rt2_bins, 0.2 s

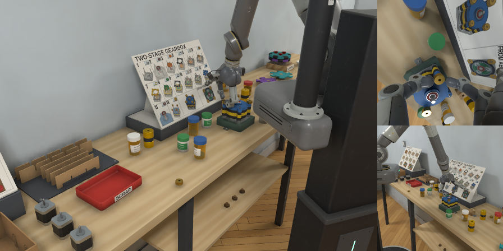R 566 63 110, 25 0 -97, 97 5 25, 25, tips 0 -25 158, 30 124 157, 0 23 160, -30 125 157. Base. Camera -662 644 647, 85 -29 -44, -32 -95 1

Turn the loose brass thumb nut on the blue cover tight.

0 129 129 128 128 127 183 214 128 128 128 128 128 128 128 128 128 128 128 128 128 128 128
